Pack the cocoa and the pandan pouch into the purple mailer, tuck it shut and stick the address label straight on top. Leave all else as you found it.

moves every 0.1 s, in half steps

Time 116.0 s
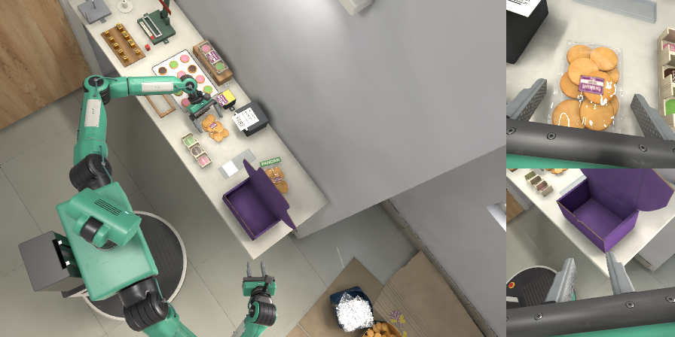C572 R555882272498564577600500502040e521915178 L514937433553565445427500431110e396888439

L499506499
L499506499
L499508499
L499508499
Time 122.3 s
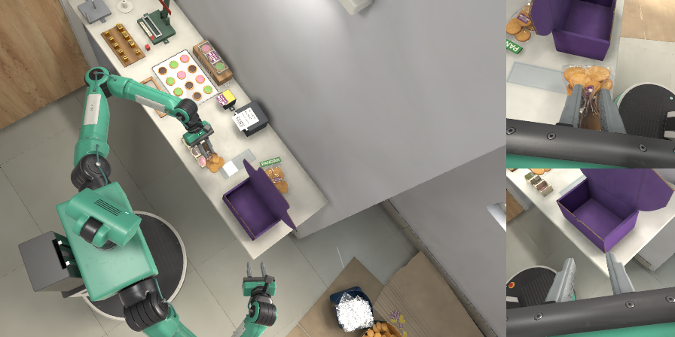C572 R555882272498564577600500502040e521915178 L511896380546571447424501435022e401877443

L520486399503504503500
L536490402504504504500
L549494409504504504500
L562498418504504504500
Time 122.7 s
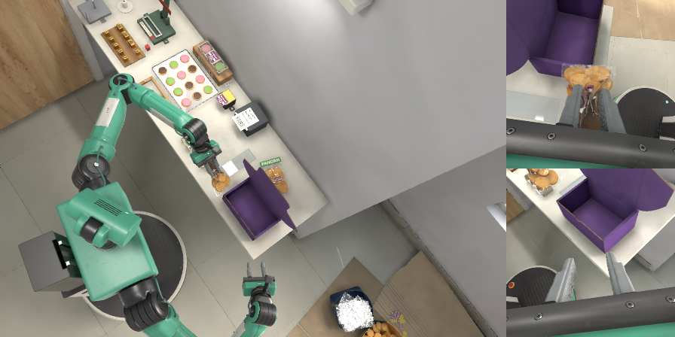C572 R555882272498564577600500502040e521915178 L520894359542574448422500437022e422882441

L570500424503504503500
L575502430504504501500
L578504433504504501500
L581504433503502503500
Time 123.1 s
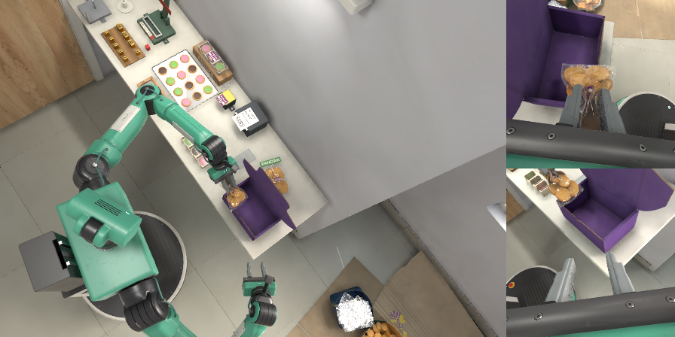C572 R555882272498564577600500502040e521915178 L537896344539577449420500440022e448884432

L577504435503502503500
L566502444504502501500
L551502457504502501500
L527500476
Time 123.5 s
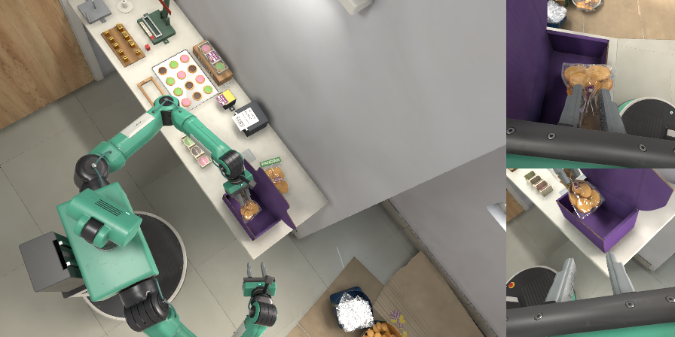C572 R555882271498564577600500502040e521915178 L550897333536579450419500441022e466884421

L508498494
hold
hold
hold
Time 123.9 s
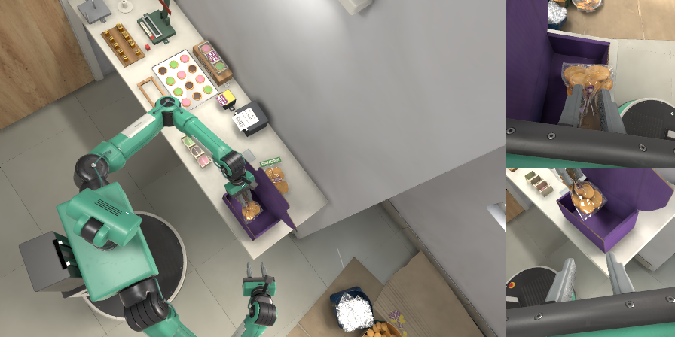C572 R555882272498564577600500502040e521915178 L551897333536579450419500441022e467884420

hold
L496498502
L494498503
hold
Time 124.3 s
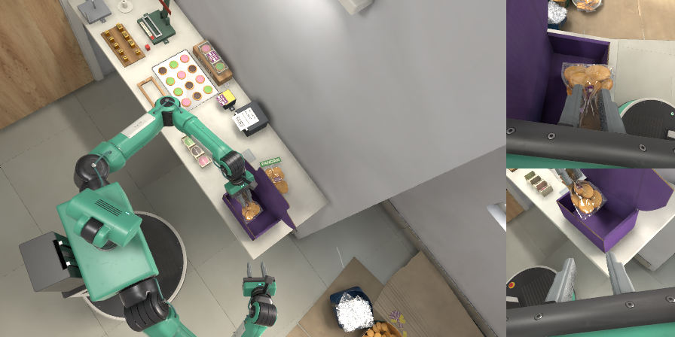C572 R555882271498564577600500502040e521915178 L550897333536579450419500441022e467884420

hold
hold
hold
hold
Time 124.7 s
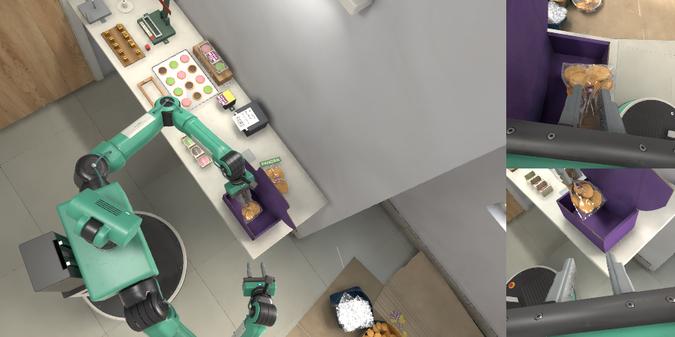C572 R555882271498564577600500502040e521915178 L550897333536579450419500441022e467884420

hold
L510522504506498505500
L521546506515498511500
L530568506522498515500
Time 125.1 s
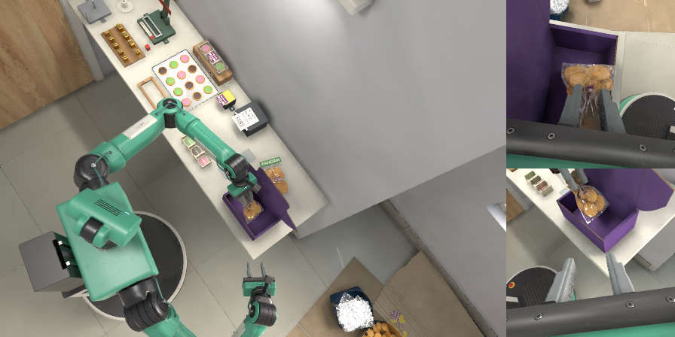C572 R555882272498564577600500502040e521915178 L554903334533584456420500440022e469884418

L530578506523498516500
L521582503518498513500
L511576500513498509500
L504568498509498505500
